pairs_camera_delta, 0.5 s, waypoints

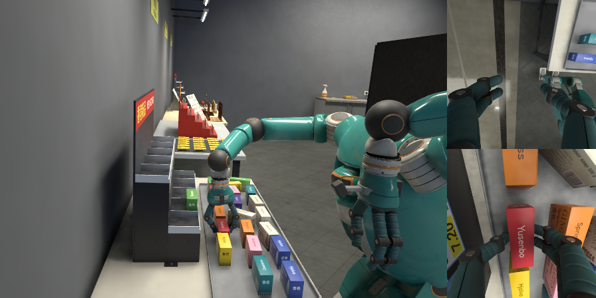R -3 266 1206, 5 97 22, 99 -8 11, 33, tips 0 -26 146, 12 24 147, -12 24 147. L 261 183 645, -6 97 21, -11 -22 97, 62, tips 0 40 145, 12 -39 146, -12 -39 146. Base. Camera 1293, 6 -97 -21

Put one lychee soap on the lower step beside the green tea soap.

R: position x=+4 y=-81 z=-10 rotation rx=-1.6 ry=+25.4 rz=+5.9 grip=-16 thumb thumb_x=+0 thumb_y=+11 thumb_z=-4 index index_x=+0 index_y=-7 index_z=-2 middle middle_x=+0 middle_y=-8 middle_z=-3 | L: position x=+0 y=+0 z=+0 grip=-1 thumb thumb_x=+0 thumb_y=-1 thumb_z=+1 index index_x=+0 index_y=+1 index_z=+0 middle middle_x=+0 middle_y=+1 middle_z=+0 | base forward=+0 left=+0 turn_left=+0.0
